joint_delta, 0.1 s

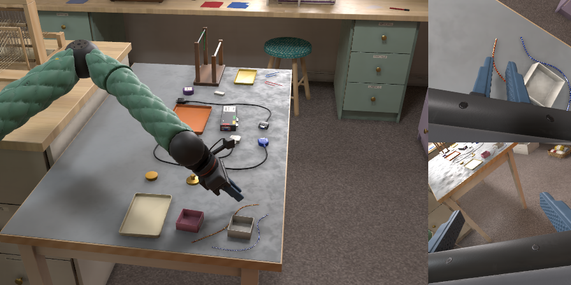R joints 43 25 -11 118 -76 87 -17, 651 -94 1019, -8 95 -30, 99 4 -14, 110. L joints 50 110 -60 113 60 -63 -105, 535 857 858, 35 51 -78, 82 -57 0, 20. Torso joints 463. Camera 1225 112 1653, -61 59 -53, 70 71 -2

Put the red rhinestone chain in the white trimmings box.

L497493499485500508493500
